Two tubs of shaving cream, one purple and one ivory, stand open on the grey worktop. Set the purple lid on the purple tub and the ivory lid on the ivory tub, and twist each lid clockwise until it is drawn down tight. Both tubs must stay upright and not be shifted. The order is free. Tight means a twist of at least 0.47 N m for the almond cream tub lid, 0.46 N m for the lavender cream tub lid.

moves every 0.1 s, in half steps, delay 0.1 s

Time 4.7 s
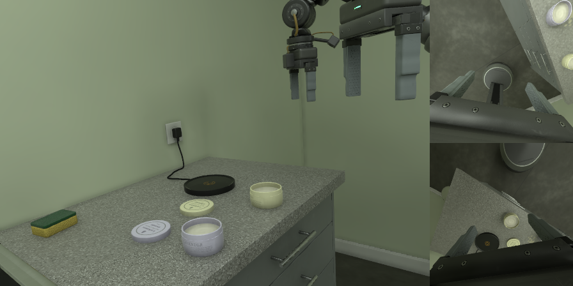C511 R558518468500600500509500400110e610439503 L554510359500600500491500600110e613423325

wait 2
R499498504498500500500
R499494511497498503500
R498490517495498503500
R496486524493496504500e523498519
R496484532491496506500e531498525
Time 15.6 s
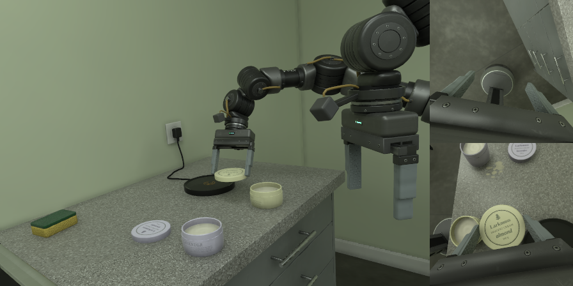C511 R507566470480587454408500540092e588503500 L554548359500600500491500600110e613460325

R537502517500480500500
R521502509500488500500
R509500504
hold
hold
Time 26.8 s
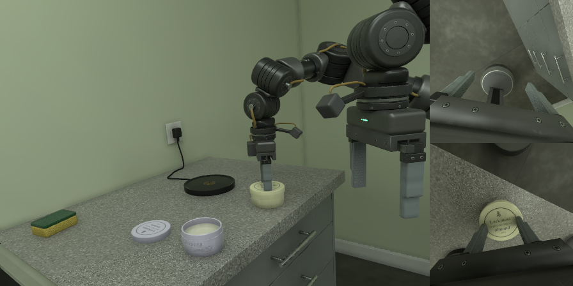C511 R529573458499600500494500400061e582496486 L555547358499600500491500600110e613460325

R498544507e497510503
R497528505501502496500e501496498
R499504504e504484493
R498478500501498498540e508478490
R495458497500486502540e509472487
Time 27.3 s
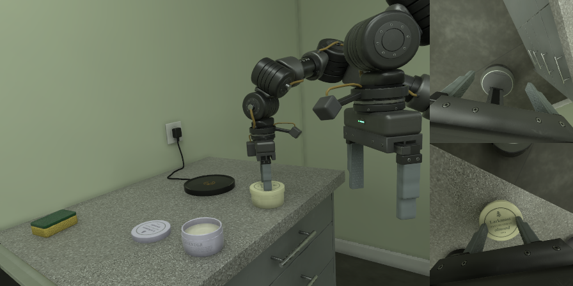C511 R529573458501600500494500400061e583493484 L554548358500600500491500600110e613460325

R490448492499468504540e510468483
R479454489498444509534e507470480
R463462483497422513500e506474476
R447478478498402517500e502482477
R436488475501390522500e494500483
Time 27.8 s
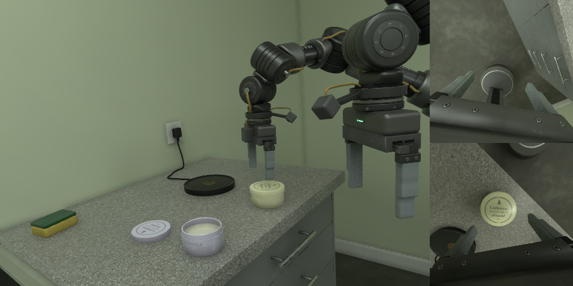C511 R524562456496600498531500405110e585486480 L554547359500600500491500600110e613460325

R431496472505382528500e483518492
R428502469507382529500e481532497
R424504468511386534500e476534496
R417506467516386537500e476538494
R415504466521386542500e477536489
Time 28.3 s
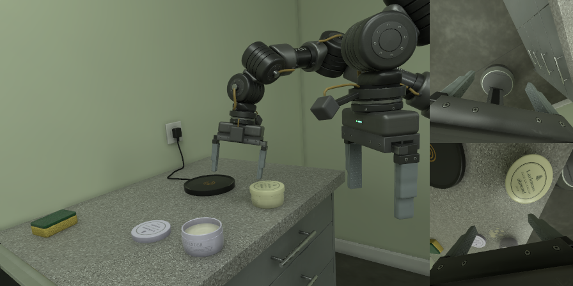C511 R506560449478597490595519475110e582490476 L554548359500600500491500600110e613460325

R417504465525388543500e482528486
R417502465530390546500e482528484
R417502465535394549500e479532483
R415504466540396552500e479538481
R417506467544400553500e480538476
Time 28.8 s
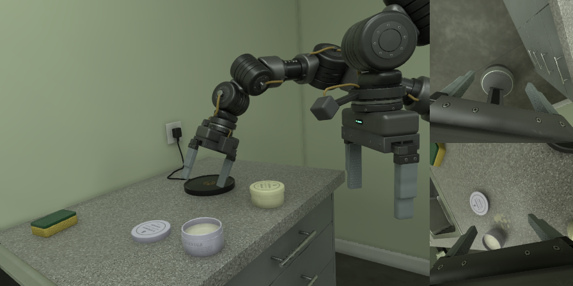C511 R485561440458588480559544568110e576498472 L554548359500600500491500600110e613460325

R419510467544408553500e480544476
R421516466544418553500e477554473
R424526468539432550500e476562471
R429532471532448544500e477566465
R440532476521466534500e481564466
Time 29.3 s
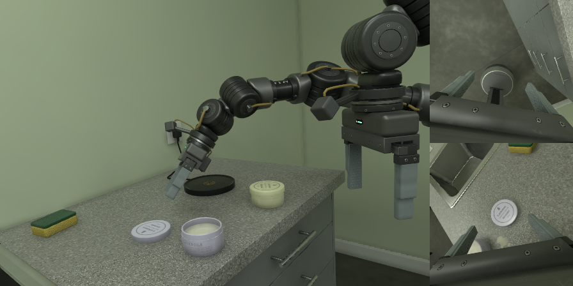C511 R465564432440575471476517595110e570511464 L554548359500600500491500600110e613460325

R454528481513480526500
R472520486506490515500
R484510494502496508500
R493504498499500504500
hold
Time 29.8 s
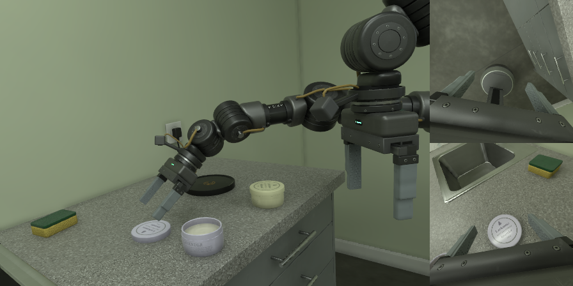C511 R454570428432566468457500590110e566522456 L554548359500600500491500600110e613460325

hold
hold
R498512499
R497528497
R499538496500498500500
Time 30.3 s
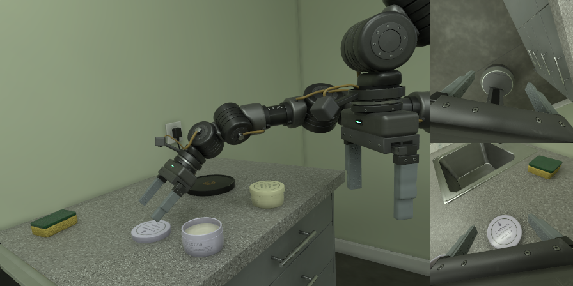C511 R454571428431565467457500590110e566524456 L554548359500600500491500600110e613460325

R500536498
R500534498
R500534498498500500500
R500528498
R500518500
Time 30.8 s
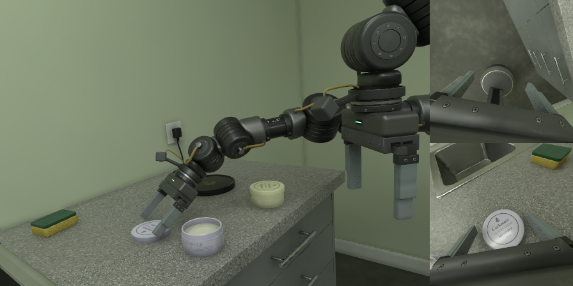C511 R453581427432565467456500590110e566530455 L554548359500600500491500600110e613460325

R500510500
hold
hold
R502500500500500500468
hold
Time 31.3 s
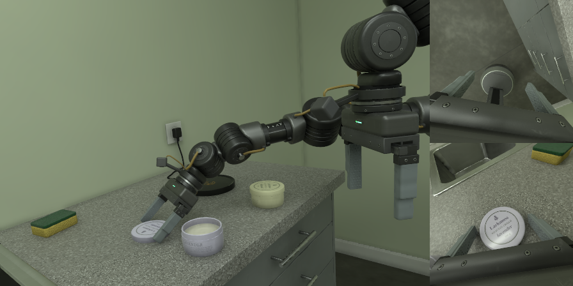C511 R453583427431564466456501590110e566532455 L554548359500600500491500600110e613460325

hold
hold
hold
hold
R504484501500498502500
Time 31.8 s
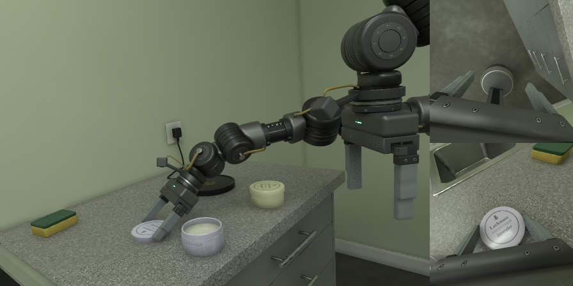C511 R453583427431564466456501590092e566531455 L554548359500600500491500600110e613460325

R511470501500494502500
R515462502500488500500
R516462498500480498500
R516464498500472500500
R517464496500468500500
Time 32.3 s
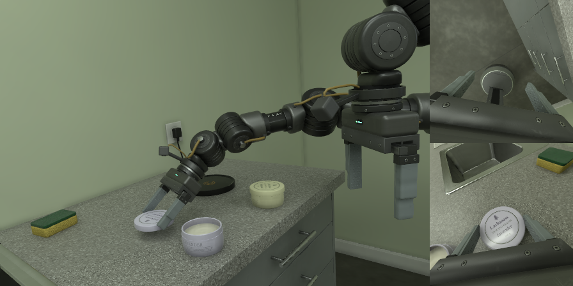C511 R456576427435564459447500585092e566526460 L554548359500600500491500600110e613460325

R522466497500468500500
R526468498500468500500
R531470500500468500500
R533476502500468500500
R538484503500468500500
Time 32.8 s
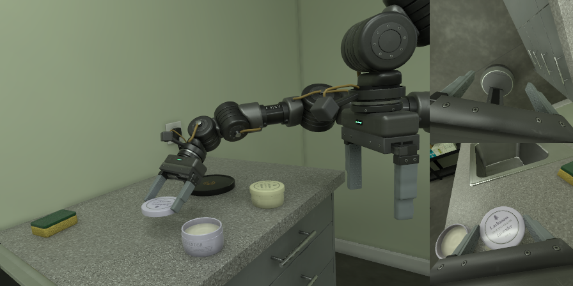C511 R462568427449564443425500567092e567523463 L554548359500600500491500600110e613460325

R542490502500466500500
R544494503500466500500
R544498503500468500500
R544502503500470500500
R542502504500472498500
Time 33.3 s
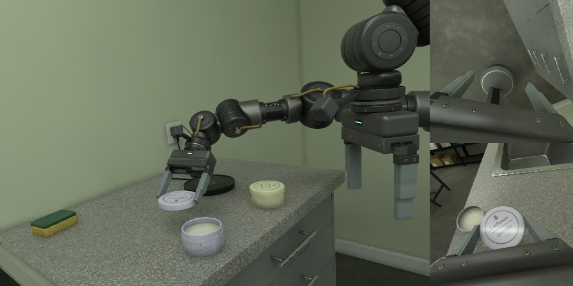C511 R473566427467564431410499543092e568522468 L554548359500600500491500600110e613460325

R532500502500480498500
R521500501500490500500
R510500499500496500500
hold
hold
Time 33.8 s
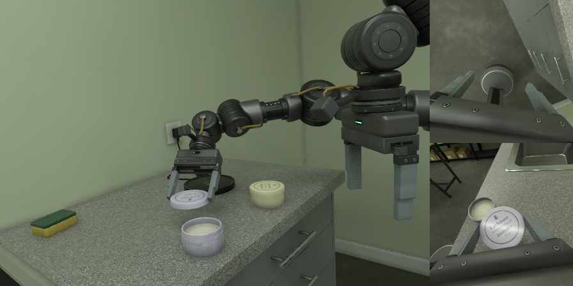C511 R479566428476564427405500531092e569521472 L554548359500600500491500600110e613460325

hold
R506502482496500499500
R513506462493500498500
R519508446489500497500
R522510439489500497500
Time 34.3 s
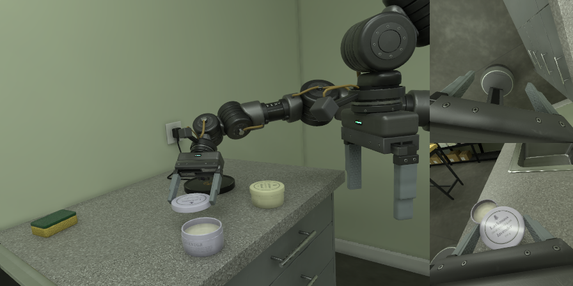C511 R481567423477562425405502531092e569521472 L554548359500600500491500600110e613460325

R520510439488500495500
R519508444488500495500
R517510452491500498500
R513510462
R511508470498500499500
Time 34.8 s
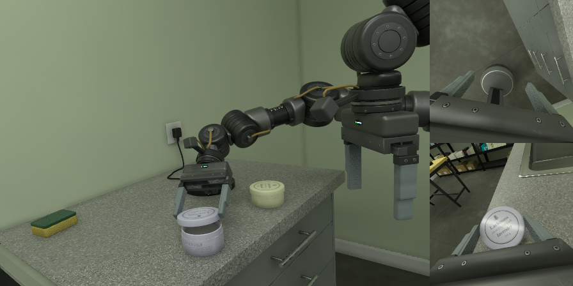C511 R485570409478556420405507531092e570522474 L554548359500600500491500600110e613460325

R509504477
R506502484
R503502489
R502502493502500501500
R503502495505498503500
